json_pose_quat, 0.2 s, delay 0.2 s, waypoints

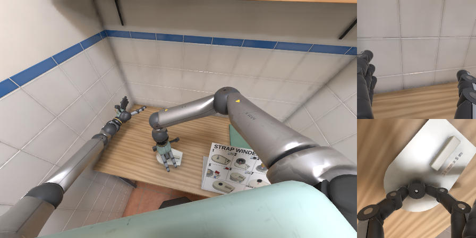R 443 14 58, 0 -2 -100, -96 -29 0, 25, tips 0 -22 145, 23 101 130, 0 21 147, -23 103 129. L 764 173 204, 82 -58 3, -58 -82 -6, 126, tips 0 76 145, 23 -74 147, 0 -74 147, -23 -74 147. Camera 131 -12 765, 62 -12 -77, -18 -98 0
{"right": {"position": [0.443, 0.014, 0.058], "rotation": [0.005, 0.803, -0.595, 0.007], "gripper": 0.025, "thumb": [0.000, -0.022, 0.145], "index": [0.023, 0.101, 0.130], "middle": [0.000, 0.021, 0.147], "ring": [-0.023, 0.103, 0.129]}, "left": {"position": [0.764, 0.173, 0.204], "rotation": [0.198, 0.658, -0.231, 0.689], "gripper": 0.126, "thumb": [0.000, 0.076, 0.145], "index": [0.023, -0.074, 0.147], "middle": [0.000, -0.074, 0.147], "ring": [-0.023, -0.074, 0.147]}}

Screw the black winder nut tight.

{"right": {"position": [0.443, 0.014, 0.056], "rotation": [0.004, 0.539, -0.842, 0.010], "gripper": 0.008, "thumb": [0.000, -0.010, 0.141], "index": [0.023, 0.092, 0.138], "middle": [0.000, 0.001, 0.139], "ring": [-0.023, 0.093, 0.137]}, "left": {"position": [0.764, 0.172, 0.204]}}
